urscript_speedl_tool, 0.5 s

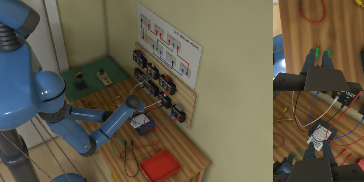R 14 1212 1148, 12 83 54, 98 0 -22, 22. L -172 1376 1156, -12 89 45, 96 0 27, 22. Base. Camera 1437, 0 68 73, 100 0 0

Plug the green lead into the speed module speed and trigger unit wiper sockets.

speedl(in_tool([-0.002, 0.001, 0.000, 0.00, 0.00, 0.00]), a=5) # right
rq_move(194) # right
speedl(in_tool([-0.008, 0.000, 0.015, 0.02, 0.11, -0.04]), a=5) # left
rq_move(195) # left
set_base([0.000, 0.000, 0.000])
